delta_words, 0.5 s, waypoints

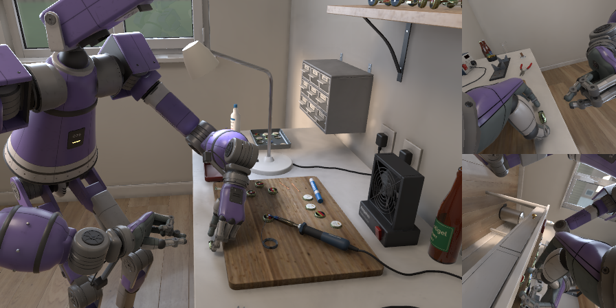R -124 525 714, 92 34 19, -18 -6 98, 0, tips 15 38 124, 16 56 126, 6 44 74, -10 40 66. L -48 536 725, -39 92 -8, -18 1 98, 28, tips 15 -17 124, 15 -76 125, 6 -43 75, -10 -40 66. Camera 1316, 0 40 92, 100 1 0

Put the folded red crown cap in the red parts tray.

R right 0t500500500i500501500m500500500r500500500 L left 2 down 8 near 1 cw 1 tipleft 1 close 5t499497500i500505500m500499499
